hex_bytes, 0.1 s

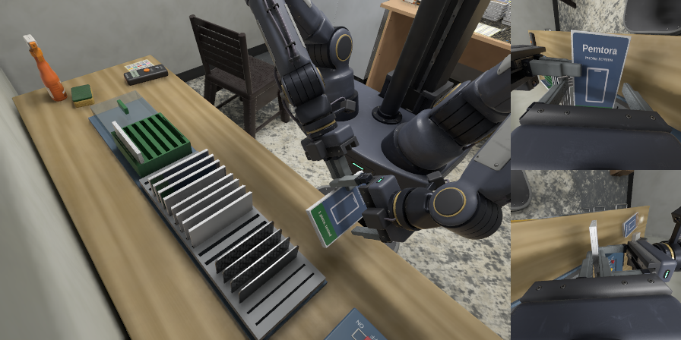R 200 484 416, 44 72 -54, 46 -70 -55, 10. L 199 503 369, -45 71 54, 45 70 -55, 103. Base. Camera 1449, 1 73 68, 100 -2 0

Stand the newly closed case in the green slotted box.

7E87A77E380D80A7E0F0F8038027B68008008000F7800800800
